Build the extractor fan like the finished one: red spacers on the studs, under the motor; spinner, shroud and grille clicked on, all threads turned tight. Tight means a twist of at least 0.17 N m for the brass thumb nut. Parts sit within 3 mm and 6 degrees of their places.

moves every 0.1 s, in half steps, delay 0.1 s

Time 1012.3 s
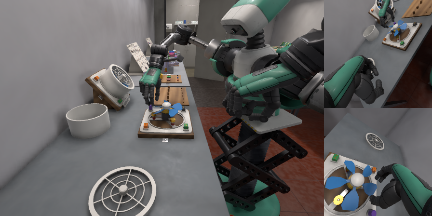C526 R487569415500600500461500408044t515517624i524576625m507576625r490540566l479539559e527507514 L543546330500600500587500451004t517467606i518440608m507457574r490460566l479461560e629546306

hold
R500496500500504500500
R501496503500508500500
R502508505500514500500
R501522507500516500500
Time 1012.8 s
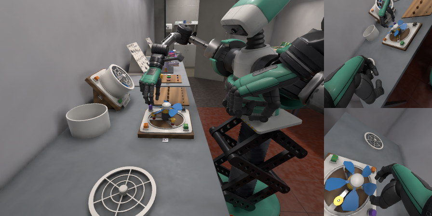C526 R487569415500600500457500410044t515517624i524576625m507576625r490540566l479539559e527506514 L543546330500600500587500451004t517467606i518440608m507457574r490460566l479461560e629546306

R500528504500512500500e503490497
R499526502
R500524500
R500522500500498500500
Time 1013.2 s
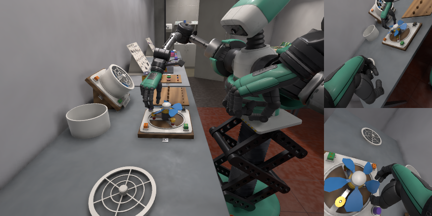C526 R487574416500600500451500413044t515517624i524576625m507576625r490540566l479539559e528504514 L543546330500600500587500451004t517467606i518440608m507457574r490460566l479461560e629546306

R499514497500492500500
R498504495499486502500
R497500492499484502500
R497500492500484500500
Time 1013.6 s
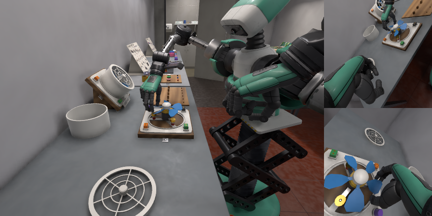C526 R487576415500600500457499410044t515517624i524576625m507576625r490540566l479539559e526507513 L543546330500600500587500451004t517467606i518440608m507457574r490460566l479461560e629546306

R498500495500488500500
R501498498500496500500
R501498503500506500500
R502498505500510500500
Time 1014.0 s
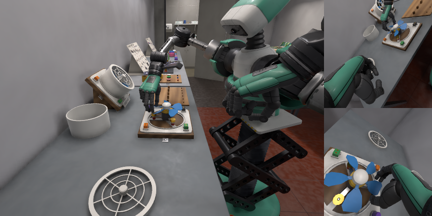C526 R486576414500600500462500407044t515517624i524576625m507576625r490540566l479539559e525509513 L543546330500600500587500451004t517467606i518440608m507457574r490460566l479461560e629546306

R503486503500508500500e508484501
R501472503e508484501
R500464500e507488503
R500464500e506492502
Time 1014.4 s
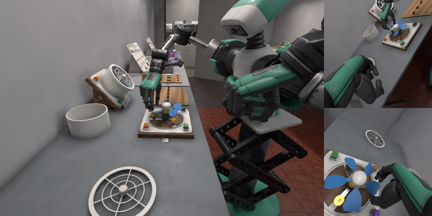C526 R487573415500600500458500409044t515517624i524576625m507576625r490540566l479539559e527506513 L543546330500600500587500451004t517467606i518440608m507457574r490460566l479461560e629546306

R500478500e504492500
hold
hold
hold
R491482501497502501500t500501500
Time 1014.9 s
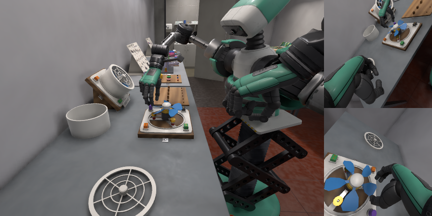C526 R487569415500600500458500409044t515517624i524576625m507576625r490540566l479539559e528505514 L543546330500600500587500451004t517467606i518440608m507457574r490460566l479461560e629546306

R475468503495506502500t500503500i500498500m500498500
R444474505490510504500t500504500i500499501
R417490507486514507500t501510499i500496500m500495499r500500498l500500498
R399498510484518508500t500503500m500497500r500500501l500500501e487520495
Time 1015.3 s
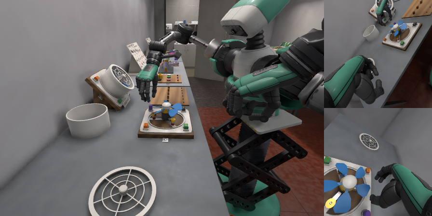C526 R481564415498600496455496411041t515519624i524575625m507575625r490540566l479539559e528506514 L543545330500600500587500451004t517467606i518440608m507457574r490460566l479461560e629546306

R394498511481520509500t500505499i500497499m500497499r499500500l501500500e485520489
R395498509482520512500t500499500i500499500m500499500r500500501l500500501e487520490
R397500509482520512500t500501500e482522482
R395498509483520515500t500507499i500497500m500497500r500500499l500500499
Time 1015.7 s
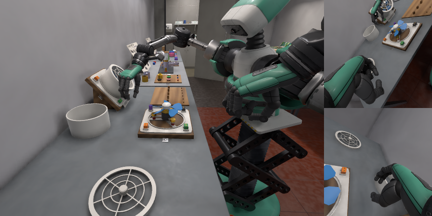C526 R459564417490598485444482419031t515525624i524572625m507571624r490540566l479539559e524510512 L543546330500600500587500451004t517467606i518440608m507457574r490460566l479461560e629546306

R397500509483520515500t500503501m500496501r500500501l500500501
R408506508486518514500t500502501i500496501
R424514506487516510500i500497501m500497501r500500501
R454526503492510508500t500502500i500499500m500498500l501500500
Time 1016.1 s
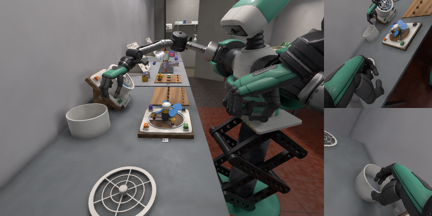C526 R438565418479595476436468430025t515528624i524569625m507567625r490540566l478539560e520516508 L543546330500600500587500451004t517467606i518440608m507457574r490460566l479461560e629546306

R480532501t500501500i500498500e494508489
R497524501
Rt500499500
hold
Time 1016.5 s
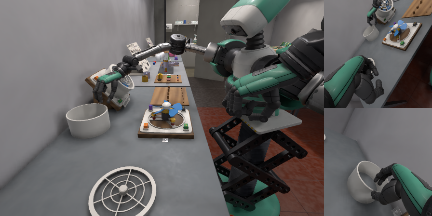C526 R432570419475593474434464434022t515529625i524566626m507566625r490540566l479539560e519519505 L543546330500600500587500451004t517467606i518440608m507457574r490460566l479461560e629546306

hold
R497514497500498500500
R496528494502496501500
R496538494
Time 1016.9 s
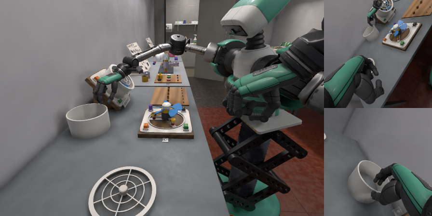C526 R432572418475593474435464433023t515528625i524566626m507566625r490540566l479539560e519519505 L543546330500600500587500451004t517467606i518440608m507457574r490460566l479461560e629546306

R499532497
R500520500
hold
R500500500
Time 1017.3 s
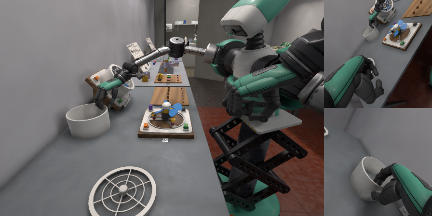C526 R432577418475593474436464432023t515528625i524566626m507566625r490540566l479539560e517523504 L543546330500600500587500451004t517467606i518440608m507457574r490460566l479461560e629546306

Rt500503500i500496500m500497500
Rt500506500i500493500m500495500
Rm500495500
Rt500505500i500493500m500494500
Rt500505500i500493500m500494500
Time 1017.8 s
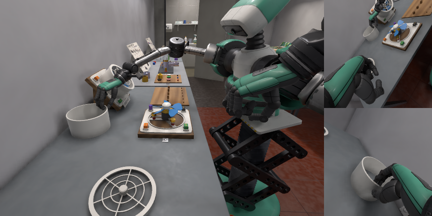C526 R432577418475593474436464432012t515533625i524559626m507561626r490540566l479539560e517523504 L543546330500600500587500451004t517467606i518440608m507457574r490460566l479461560e629546306

Rt500505500i500493500m500494500
Rt500505500i500494499m500494500
Rt500501499m500499499
Rt501517493i497489496m499493496r500500498l500500499
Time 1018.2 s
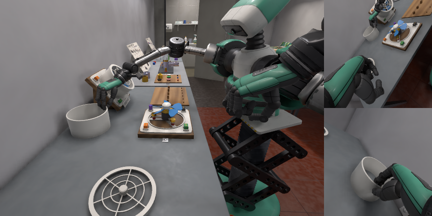C526 R432577418475593474436464432002t515537625i525554626m507554626r490540566l479539560e517523504 L543546330500600500587500451004t517467606i518440608m507457574r490460566l479461560e629546306

Rt504533483i495483492m498486491r500500497l500500497
Rt506542474i493478488m498481488r500500497
Rt507540476r500500497l501500497
Rr500500497
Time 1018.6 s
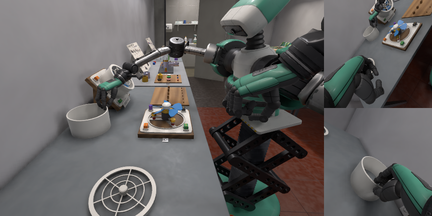C526 R432578418475594475435465432000t515540623i525552626m504554625r490540563l479539557e517523504 L543546330500600500587500451004t517467606i518440608m507457574r490460566l479461560e629546306

Rt506538477r500500497l501500498
Rr500500497l500500498
hold
Ri493478488r500501497l500500498
hold
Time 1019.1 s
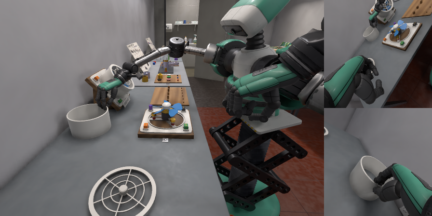C526 R432577418475593474435465432000t515540623i525552626m506554625r491540559l479540554e517523504 L543546330500600500587500451004t517467606i518440608m507457574r490460566l479461560e629546306

hold
R500490500r499501499l500501499
R500480500
R502472501
R502470501r500501499l500501499
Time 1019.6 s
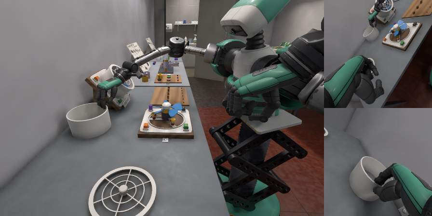C526 R431576418475593474435465432000t515540623i523552626m506554625r490541557l479540552e517522504 L543546330500600500587500451004t517467606i518440608m507457574r490460566l479461560e629546306

R502466501
R500468500
R500480500r500501499
R500492500
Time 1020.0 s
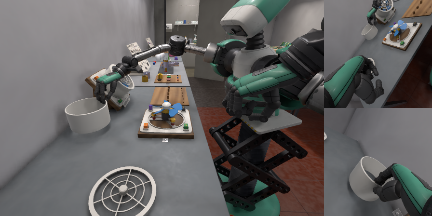C526 R432569418475594475435465432000t515540623i523552626m506554625r490542556l478541551e518520505 L543546330500600500587500451004t517467606i518440608m507457574r490460566l479461560e629546306

hold
hold
R514482503497492501500
R530466506497480501500e506510526
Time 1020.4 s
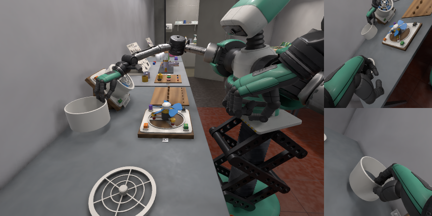C526 R432568418476594474436465432000t515540623i523552626m506554625r490543556l478541551e518520505 L543546330500600500587500451004t517467606i518440608m507457574r490460566l479461560e629546306

R556458510500462500500e513524542
R577460512500448500500e514532545
R591460516499438502500
R595460515497436501500
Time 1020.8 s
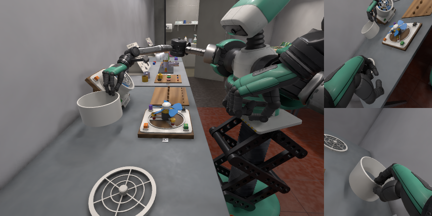C526 R445560420484593468458465417000t515540623i523552626m506554625r490543556l478541551e521524512 L543546330500600500587500451004t517467606i518440608m507457574r490460566l479461560e629546306

R595460515498434499500
R596460514500434500500e501512507
R596460514500434500500e498502499
R596460514500436500500e499498497
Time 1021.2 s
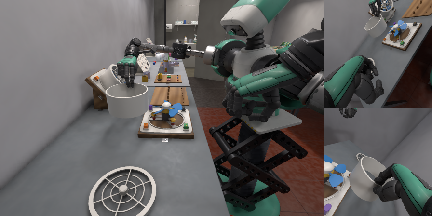C526 R465552422498593464499464407000t515540623i523552626m506554625r490543556l478541551e523529518 L543546330500600500587500451004t517467606i518440608m507457574r490460566l479461560e629546306

R594460513501436498500e496496490
R591464511501438498500e492496484
R574482509501450498500e490500483
R553500507501464498500e492504488
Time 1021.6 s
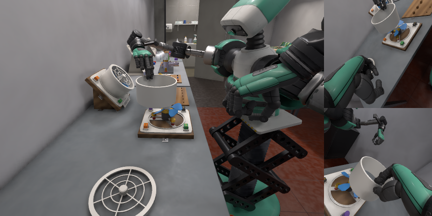C526 R484545425513593467539465415000t515540623i523552626m506554625r490543556l478541551e522528516 L543546330500600500587500451004t517467606i518440608m507457574r490460566l479461560e629546306

R529516503499480497500e494508493
R510526502499492497500
R502518501
R500506500501500498500
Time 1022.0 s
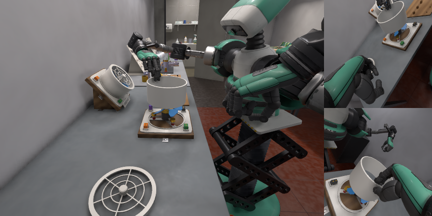C526 R489548425518593469549464421000t515540623i523552626m506554625r490543556l478541551e521530516 L543546330500600500587500451004t517467606i518440608m507457574r490460566l479461560e629546306

Rt506537478m498480487
hold
R500502500
R497518503497500497500
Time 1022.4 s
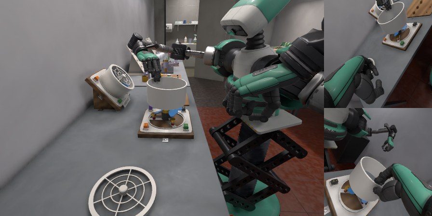C526 R489549425519593469549464420000t515540623i523552626m506554625r490543556l478541551e521530515 L543546330500600500587500451004t517467606i518440608m507457574r490460566l479461560e629546306

R495536507496500494500
R496546505496500494500e501540503
R499548502
R500550500
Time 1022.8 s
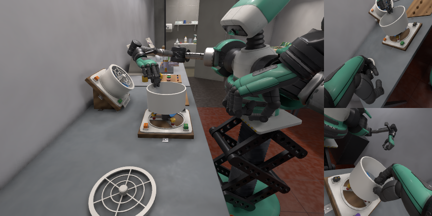C526 R489556426521592468548461421000t515540623i523552626m506554625r490543556l478541551e521535516 L543546330500600500587500451004t517467606i518440608m507457574r490460566l479461560e629546306

R500550500
R500546500
R500540500
R500524500
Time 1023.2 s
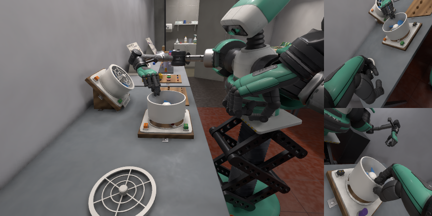C526 R489566426522592468548461421000t515540623i523552626m506554625r490543556l478541551e522541516 L543546330500600500587500451004t517467606i518440608m507457574r490460566l479461560e629546306

hold
hold
hold
R500500500
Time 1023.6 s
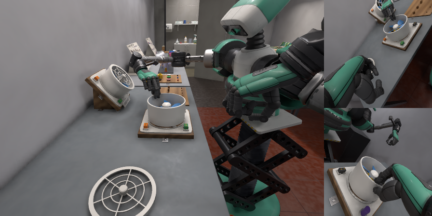C526 R489568426521592468548461421000t515540623i523552626m506554625r490543556l478541551e522542516 L543546330500600500587500451004t517467606i518440608m507457574r490460566l479461560e629546306

hold
R502504501498500499500
R502510501
R502512501499500497500
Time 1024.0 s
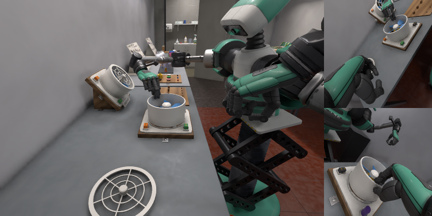C526 R489569426522592467548461421000t515540623i523552626m506554625r490543556l478541551e522542517 L543546330500600500587500451004t517467606i518440608m507457574r490460566l479461560e629546306

R500512500
R500506500498500499500
hold
hold
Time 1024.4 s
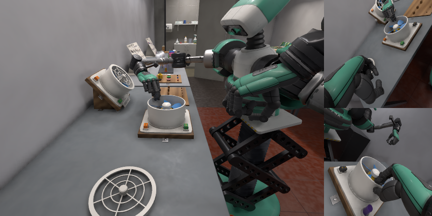C526 R489571426522592467548460422000t515540623i523552626m506554625r490543556l478541551e522543517 L543546330500600500587500451004t517467606i518440608m507457574r490460566l479461560e629546306

Rt505529486i496483492m498484491
Rt501510496i499494497m499494497
Rt500499500i500501500m499500500
Rt500499500m499501500
Rt500499500i499502500m500502500
R500502500t500498500i499502500
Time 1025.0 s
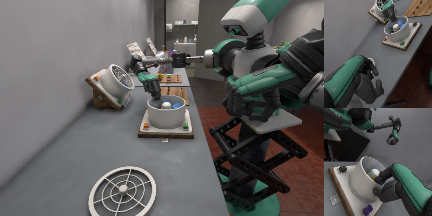C526 R489571426522592467548460422002t515538624i524554626m507556625r490543556l478541551e522544517 L543546330500600500587500451004t517467606i518440608m507457574r490460566l479461560e629546306

Rt500495500i500507500m500505500r500499501l500499501
Rt500492501i500508500m500506500r500497503l500499504
R500500500t500494501r500498506l500499503
Rt500497501l501499506
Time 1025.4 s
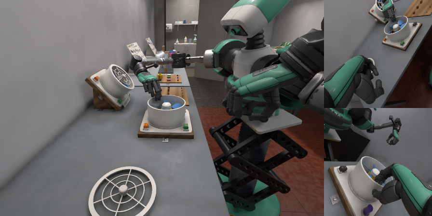C526 R489571426522592467547460422015t515532624i523561626m507561625r490540558l478540553e522544517 L543546330500600500587500451004t517467606i518440608m507457574r490460566l479461560e629546306

Rr500500503
Ri501500500r500500502l501499504
Rr500500502 L500496500
Rt500501500r500500502 L500476500
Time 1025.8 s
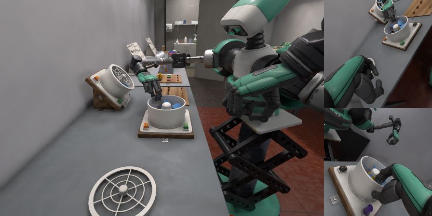C526 R489571426522592467547460422018t515530625i524563626m507563625r490540563l479539559e522544517 L543546330500600500587500451004t517467606i518440608m507457574r490460566l479461560e629546306

Rr500500502 L500456500
Rr500500502 L500446500
L500452500
L500470500
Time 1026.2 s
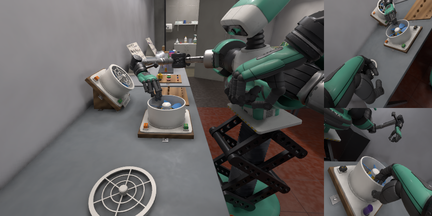C526 R489571426522592467547460422017t515531625i524563626m507563625r490540565l479539559e522544517 L543537330500600500587500451004t517467606i518440608m507457574r490460566l479461560e625543303

L500488500
hold
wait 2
Lt500503505i499495506m499500504
Lt500515514i499482515m499498520
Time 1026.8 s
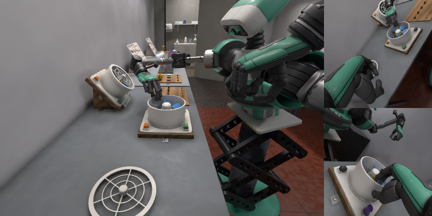C526 R489571426522592467547460422017t515531625i524563626m507563625r490540566l479539559e522544517 L543534330500600500587500451004t517467606i518439608m507457574r490460566l479461560e623542302

Lt500530518i502467517m498477542
Lt500536512i506462509m499445544
Lt499529503i505477502m501446528
Lt498516498i504489498m502461508
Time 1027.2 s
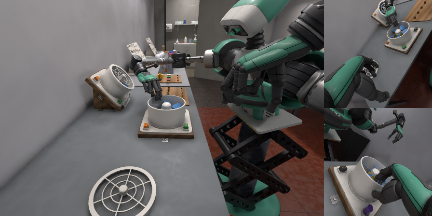C526 R489571426522592467547460422017t515531625i524563626m507563625r490540566l479539559e522544517 L543534330500600500587500451076t517501625i521400626m504421623r490460566l479461560e623542302

Lt498508498i502497499m501483500
hold
hold
hold
R502476501e497482501 L487496499t500494502i500503501m500503500
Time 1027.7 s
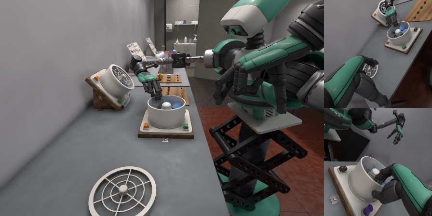C526 R489571426522592467547460422017t515531625i524563626m507563625r490540566l479539559e522544517 L543534330500600500587500451096t515513623i524395624m506394625r490460566l479461560e623542302

R504452506502502501500 L471496497500502500500t500491502i500505501m500505500
R512440529506514502500 L453512494500506500500i500505501
R525444556507526503500 L440530493500506500500t500495500i500505500m500505500
R536456582509540504500 L436538493499506502500t500497500i500504499m500505500
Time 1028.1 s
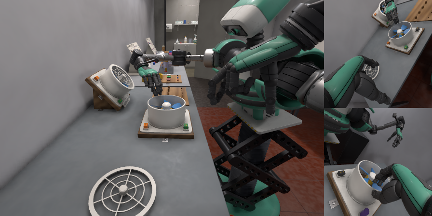C526 R490564428520592467545462419017t515531625i524563626m507563625r490540566l479539559e524540520 L537535329500600500586500450089t515505625i523402627m506398625r490460566l479461560e619540301

R543468595511546505500 L435540495499506502500t500497500i501503498m500507500
R545476601514548503500 L434542492499506502500t500496500
R546476599514548503500 L432542492500506500500i500504499m501505500
R544478598514550502500 L433542490499506502500t500497500m501505500
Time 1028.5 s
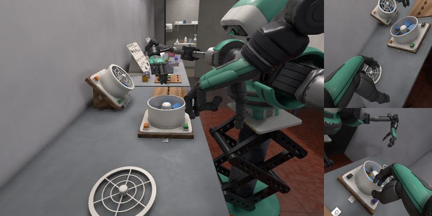C526 R498556447507595471519470407017t515531625i524563626m507563625r490540566l479539559e543535541 L524543328500600500584500446079t515501625i524408626m506405625r490460566l479461560e613536299

R544478598515550500500 L432540492501508503500t500497500i500505500m500505500
R543478600514548497500 L432540492501508503500t500497500i500504500m500505500
R541478599514548497500 L432540492499506502500t500494500i500504500m500505500
R541478599515548495500e612506516 L433542490499506502500t500491500i500504500m500505500
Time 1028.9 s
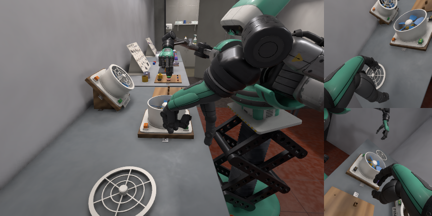C526 R507551467497598479484479404017t515531625i524563626m507563625r490540566l479539559e570533553 L510552326500600501581500441069t515497625i524413626m506411625r490460566l479461560e604534298

R541476599515548495500 L433540490499506502500t500490500i500504500m500505500
R541478599513548495500 L434542492499506502500t500497500i500504500m500505500
R540478598512548492500 L434542492499506502500t500497500i500505500m500505500
R538478598513548490500 L432540492500506500500t500497500i500505500m500505500e439490505
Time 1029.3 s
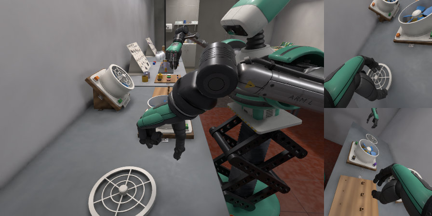C526 R515547488494599490451489414017t515531625i524563626m507563625r490540566l479539559e593535554 L496560324500600500578500438055t515488625i523418626m506417625r490460566l479461560e593532298

R534482590511544489500 L432540492500506500500t500494500i500505500m500505500e440490510
R526496569508532492500 L432538492499506502500t500496500i500505500m500505500
R518510546507520494500 L435542490499508502500t500495500i500505500m500505500
R508510523503510497500 L438544492499506502500t500496500i500506500m500505500
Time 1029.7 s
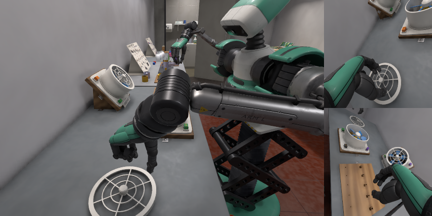C526 R523544506498600498426497432017t515531625i524563626m507563625r490540566l479539559e608536551 L482569323500600501575500434044t515483625i523424626m506424625r490460566l479461560e580531300

L447546493499504502500t500496500m500505500
L467546495t500495500
L488540497499502502500t500496499i500502499
L500524500t500492498i500504499m500503499r500500497l500500497
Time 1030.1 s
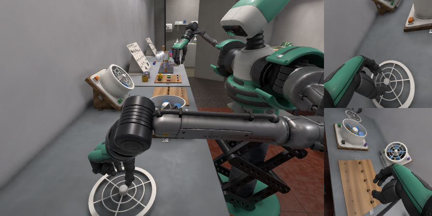C526 R524545509500600499423499436017t515531625i524563626m507563625r490540566l479539559e611537550 L471578321500600500573500431033t515478625i523430626m506430625r490460566l479461560e570532304

Lt499499500i501500500m500501500r500499500l500501500
Li500499500r500500501l500500501
hold
L500502500t500501500i500499500
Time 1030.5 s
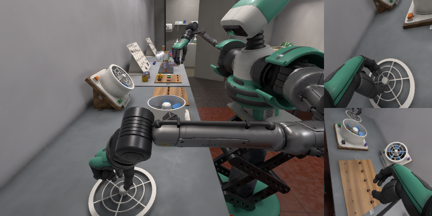C526 R524545509500600499424499436017t515531625i524563626m507563625r490540566l479539559e611537550 L471581321500600500572500431029t515475624i524431625m506431625r490460566l479461559e569533304

L500514500
L502528501501498498500
L502534501
L501532503
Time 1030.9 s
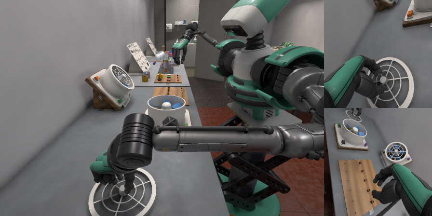C526 R524545509500600499424499436017t515531625i524563626m507563625r490540566l479539559e611537550 L471585321500600500573500431030t515476624i524431625m506431625r490460566l479461560e569534304

L499518502
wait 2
Lt500497500i500502500m500503500
Lt500495500i500507500m500505500
Lt500495500i500509500m500505500
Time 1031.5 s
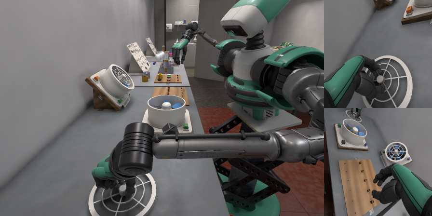C526 R524545509500600499424499436017t515531625i524563626m507563625r490540566l479539559e611537550 L471588322500600500573500431029t515475624i524431625m506432625r490460566l479461560e569536304

Lt500496500i500504500m500505500
Lt500496500i500504500m500505500
Lt500499500
Lt501486496i499507498m500506497r500500498l500500499
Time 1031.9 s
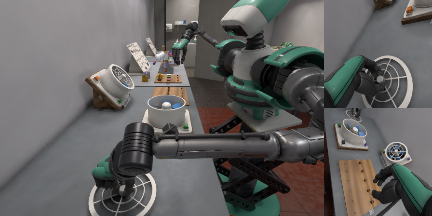C526 R524545509500600499424499436017t515531625i524563626m507563625r490540566l479539559e611537550 L471588322500600500573500431017t515470625i524438625m506438626r490460566l479461560e569536304

Lt503472488i497513495m499512493r500500497l500500497
Lt504466484i497515493m499515492l501500497
Lt504469486i497514494m499514493r500500497
Lt503469487i497516494m499516493r500500497l501499498
Lt503470487l501500498
